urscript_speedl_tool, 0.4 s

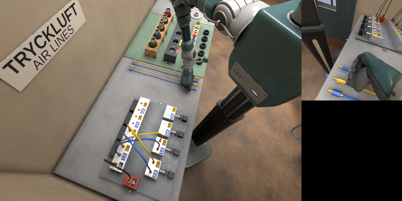R 289 809 547, 39 92 -6, -38 10 -92, 7, tips 18 31 107, 18 63 108, 6 43 74, -10 41 66, -21 39 59. Base. Camera 821, 1 88 48, 100 -2 0

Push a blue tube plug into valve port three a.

speedl(in_tool([-0.015, 0.011, 0.035, 0.00, 0.00, 0.00]), a=5)
rq_move(237)
set_thumb([0.000, 0.000, 0.000])
set_index([0.000, 0.000, 0.000])
set_middle([0.000, 0.000, 0.000])
set_ring([0.000, 0.000, 0.000])
set_little([0.000, 0.000, 0.000])
set_base([0.000, 0.000, 0.000])
